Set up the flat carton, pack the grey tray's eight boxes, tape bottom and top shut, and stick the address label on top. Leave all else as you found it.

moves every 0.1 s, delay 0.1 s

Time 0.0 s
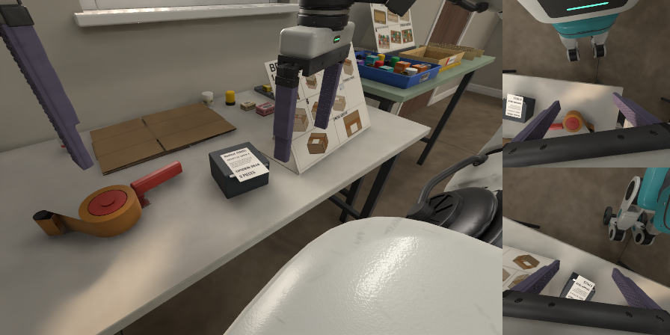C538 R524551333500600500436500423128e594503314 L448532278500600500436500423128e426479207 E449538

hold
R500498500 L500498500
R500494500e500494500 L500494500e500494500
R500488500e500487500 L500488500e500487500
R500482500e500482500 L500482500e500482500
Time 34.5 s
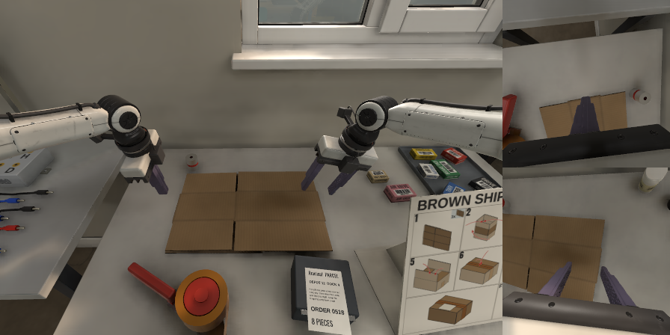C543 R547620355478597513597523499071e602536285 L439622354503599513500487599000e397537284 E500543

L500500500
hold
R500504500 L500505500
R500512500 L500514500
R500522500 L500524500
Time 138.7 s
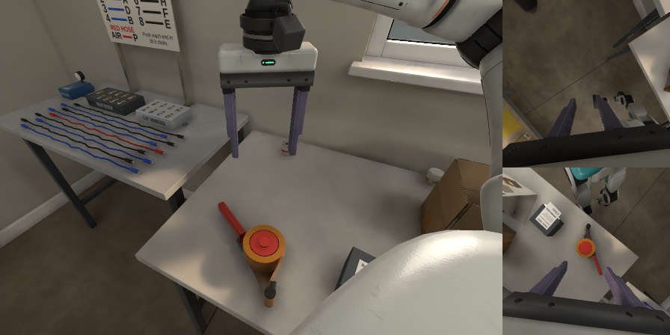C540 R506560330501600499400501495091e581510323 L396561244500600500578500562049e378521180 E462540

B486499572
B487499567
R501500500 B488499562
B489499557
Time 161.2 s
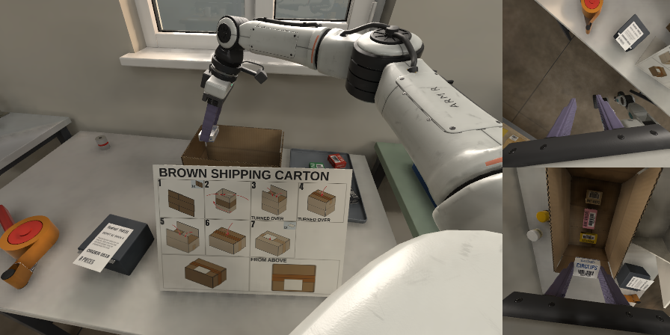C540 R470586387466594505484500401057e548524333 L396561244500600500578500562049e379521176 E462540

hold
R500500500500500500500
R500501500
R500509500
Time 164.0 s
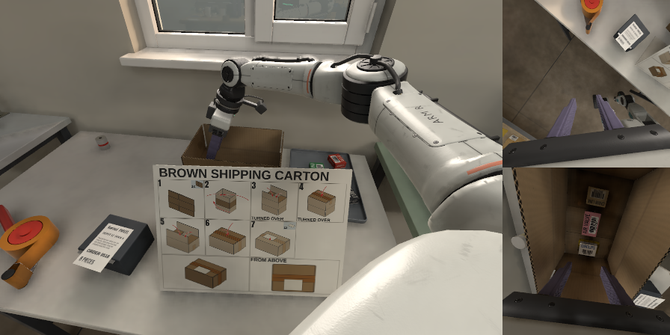C540 R472600387468595504489501401070e549530334 L396561244500600500578500562049e379521176 E462540

R542463496499488494500e521479498
R555475495499487494500
R562485494499487494500
R565491494500487494500
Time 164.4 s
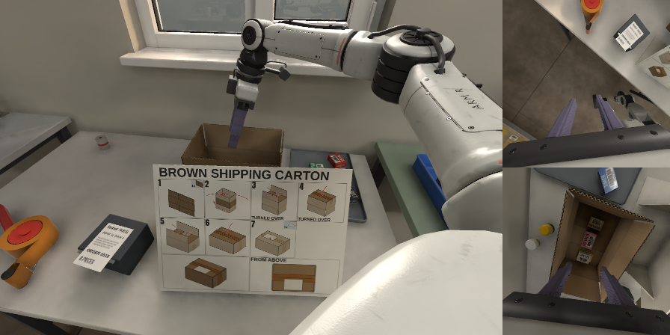C540 R498587385477597498510500400070e563524332 L396561244500600500578500562049e379521176 E462540

R566494494500487493500
R566498494501487493500e538499489
R565503494501487494500e538502487
R561514495501487494500e534507487
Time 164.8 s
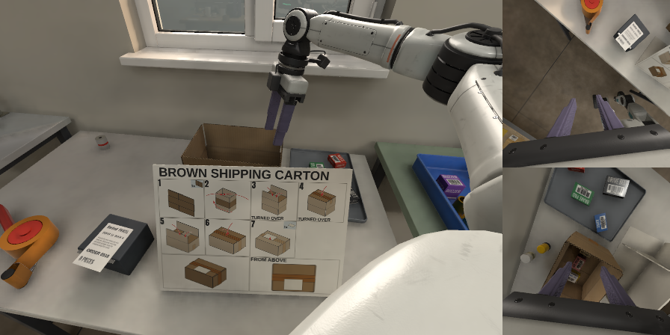C540 R526587382486599497529501404070e581524327 L396561244500600500578500562049e379521176 E462540

R555527496501487493500e528511488
R543541497502488493500e521514491
R532552498502488494500e514513493
R522557499502488495500
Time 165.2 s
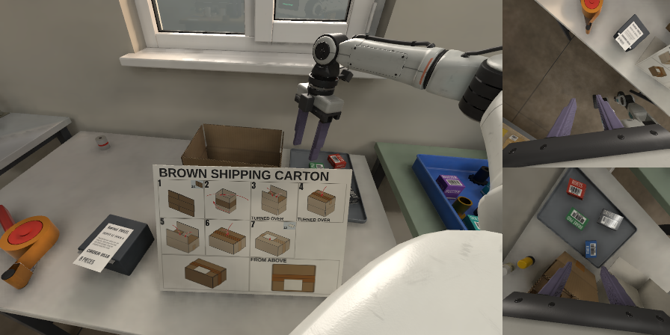C540 R543603381495600497545500411070e591530323 L396561244500600500578500562049e379521176 E462540

R514554500502490496500
R507541500502493497500
R504526500502496498500
R501512500
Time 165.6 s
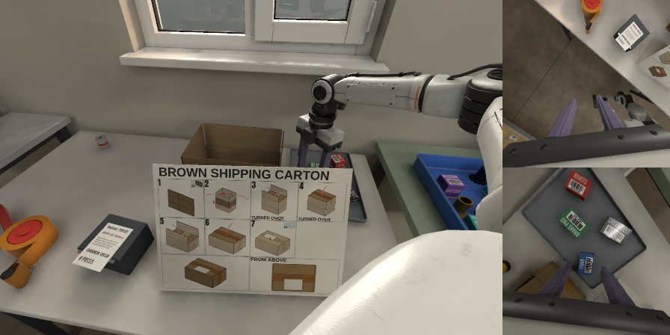C540 R547621381500600500555500416070e591534323 L396560244500600500578500562049e379521176 E462540

hold
R500500500500500500500
hold
R500501500
R500506501
R500513501
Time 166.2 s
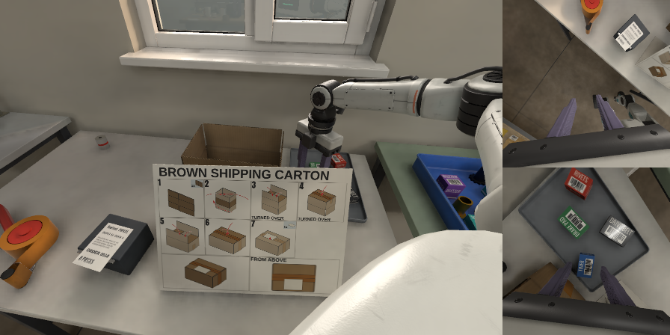C540 R547623381500600500555500416070e590534323 L396560244500600500578500562049e379521176 E462540

R500522500
R499528500
R499526500
R500521500
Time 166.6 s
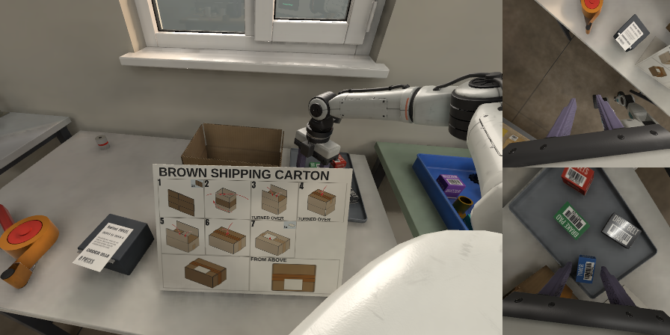C540 R547633381500600499555499417070e587538325 L396560244500600500578500562049e379521176 E462540

R501514500e496501502
R500508500
R499504501
R500502500500499500500
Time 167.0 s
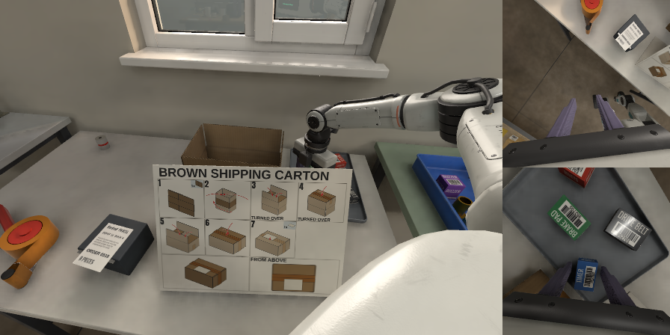C540 R547638381500600500555500416070e586539326 L396561244500600500578500562049e379521176 E462540

hold
R500499500500500500466
hold
hold
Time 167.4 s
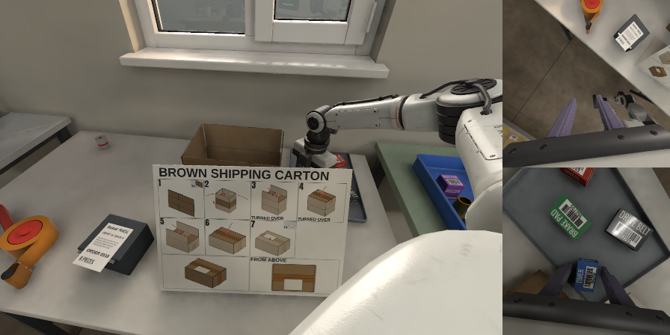C540 R547639381500600500556500417070e586539326 L396561244500600500578500562049e379521176 E462540

hold
hold
hold
R500499500
R500495500
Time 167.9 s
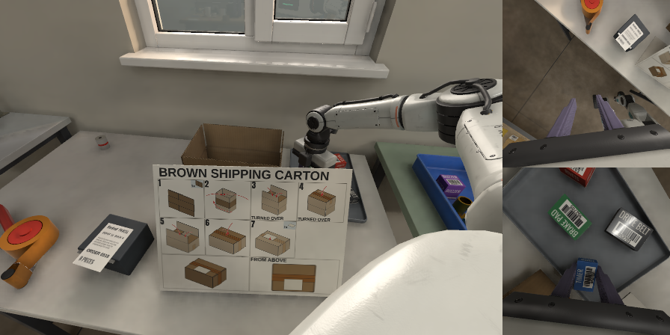C540 R547638381500600500555500417044e586539326 L396561244500600500578500562049e379521176 E462540

R500490500
R500487500
R500487500
hold
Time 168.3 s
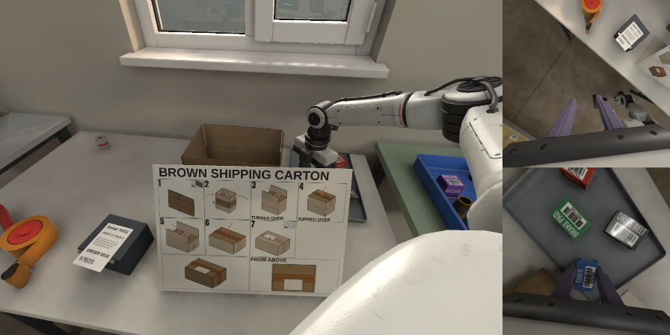C540 R547634381500600500556500417044e587537325 L396561244500600500578500562049e379521176 E462540

R500498500
hold
hold
R500494500
R500487500
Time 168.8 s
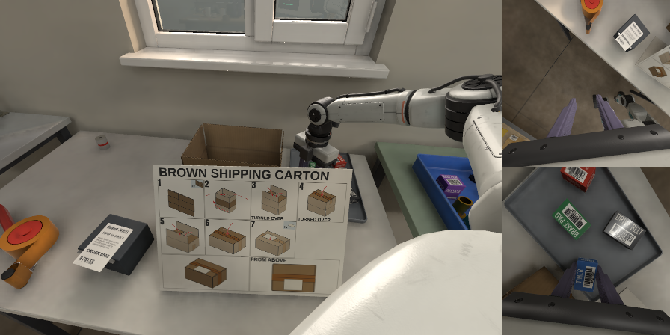C540 R547632381500600500556500417044e588537325 L396561244500600500578500562049e379521176 E462540

R499475500500498500500
R498464500500495500500
R496452501500491500500
R494445501500487500500e502484498
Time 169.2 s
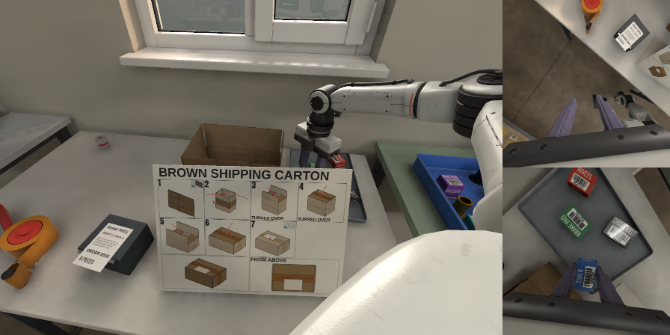C540 R546617381500600500562500421044e591533323 L396561244500600500578500562049e379521176 E462540

R490440501499484500500
R485439501499483500500
R477444502500484499500
R467453504500484499500
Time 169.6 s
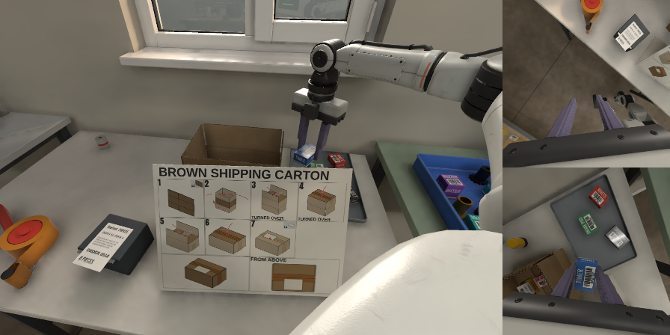C540 R541594382500600500577500436044e587526324 L396560244500600500578500562049e379521176 E462540

R454468505500483500500
R445483506500483500500
R440495507500484500500e447488514
R437501507500484500500
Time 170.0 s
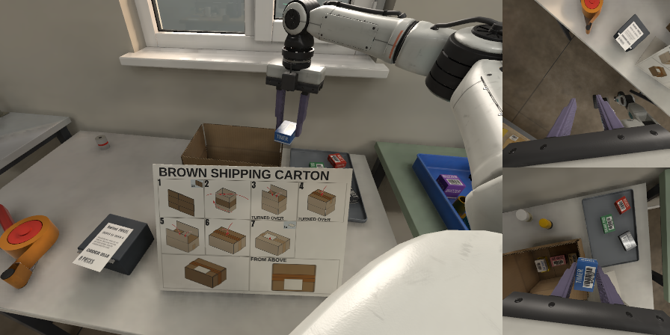C540 R516582384501600499592499461044e568520330 L396560244500600500578500562049e379521176 E462540

R439504507501484501500
R444507507501485501500
R459507505501489501500
R474506503501493500500
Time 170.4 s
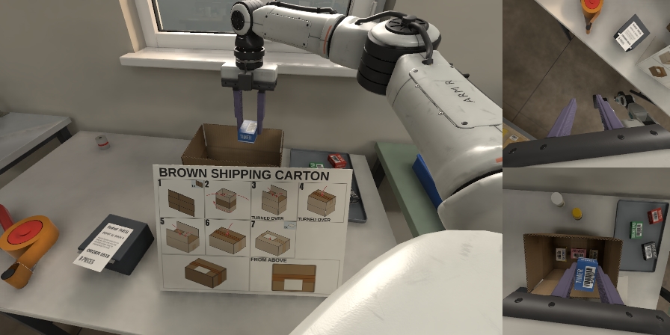C540 R495584387501600499598499480044e544522332 L396561244500600500578500562049e379521176 E462540

R488503503
hold
R500500500500500501500
hold
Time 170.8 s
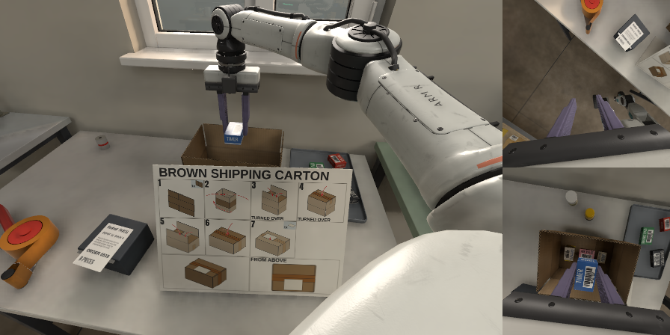C540 R490585388501600500599499484044e540522332 L396561244500600500578500562049e379521176 E462540

hold
R500509501
R500520501
R500535501
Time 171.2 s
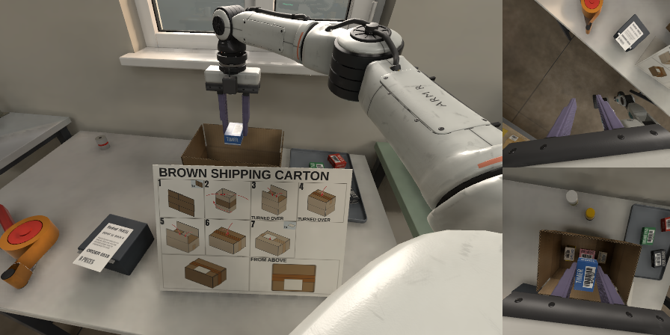C540 R490590388500600500599500484044e540525332 L396561244500600500578500562049e379521176 E462540

R500547500e503518502
R500554501
R500554501
R500550501
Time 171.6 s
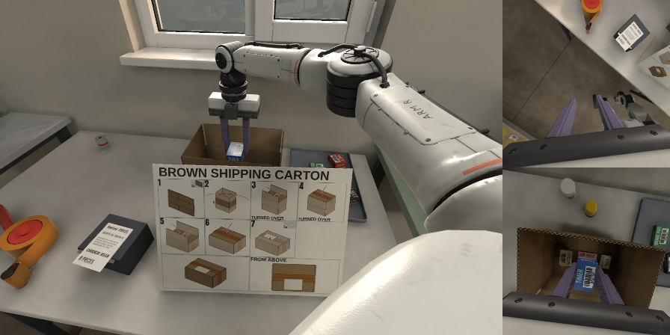C540 R490612388500600499599500484044e540534333 L396560244500600500578500562049e379521176 E462540

R500544500501501500500
R499535500
R500525500
R500514500
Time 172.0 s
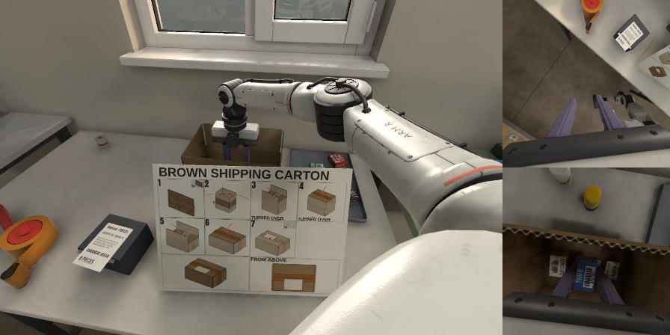C540 R490628388500600500599500483044e537543332 L396560244500600500578500562049e379521176 E462540

R500507500500500500513
hold
hold
hold
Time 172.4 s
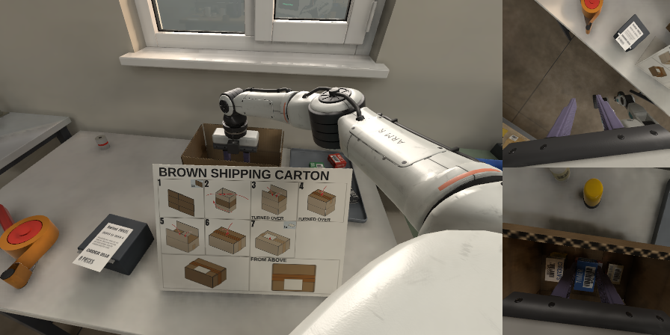C540 R490630388500600500599500483046e537544332 L396560244500600500578500562049e379521176 E462540

R500500500
hold
R500500500
R500495500
R500489500
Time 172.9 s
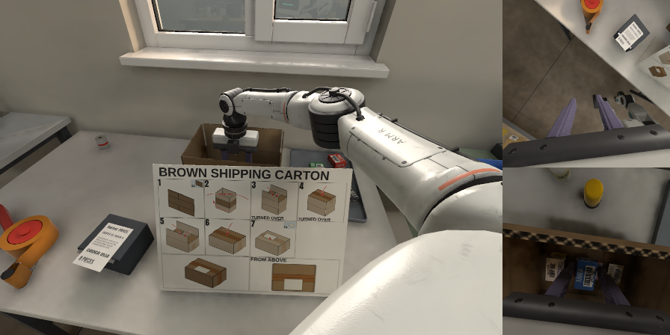C540 R490628388500600500599500483057e537544332 L396560244500600500578500562049e379521176 E462540

R500479500e504485502
R500470500
R500459500
R501451500500500500503
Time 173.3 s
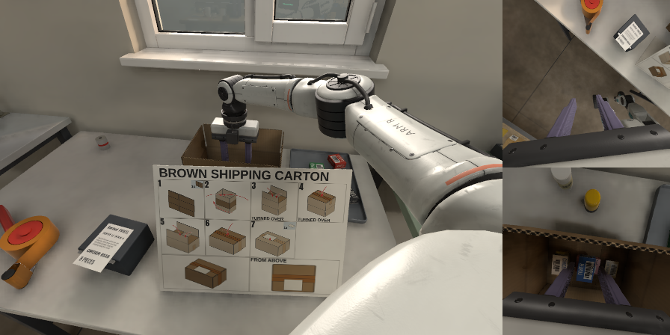C540 R490614388500600500599500483057e539537333 L396561244500600500578500562049e379521176 E462540

R503443501501499500500
R508442502501499500506e510470499
R521450505501499500500
R536460509502499499507
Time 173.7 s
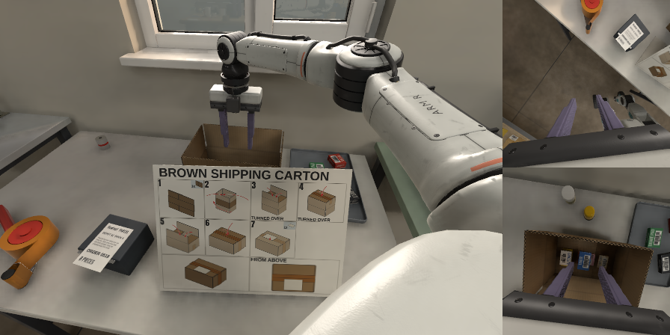C540 R497590390500600503599500485067e546525333 L396561244500600500578500562049e379521177 E462540

R549471513502498499500
R557479515502498499504
R561485515503498500500e542495496
R561490515503499500504e540496493
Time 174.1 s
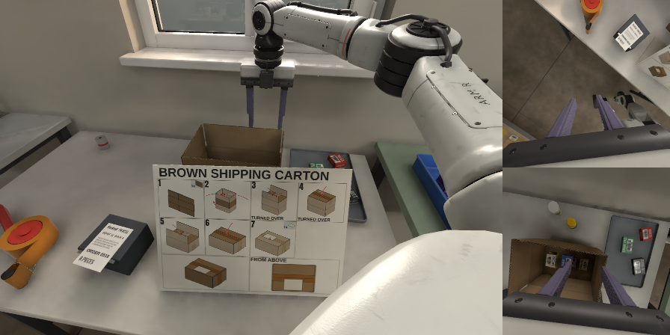C540 R518582395501600507599500487071e564521331 L396561244500600500578500562049e379521176 E462540

R559501515503499499500e534501493
R555515514503498499500
R549531513503498499500
R543543511503499499500
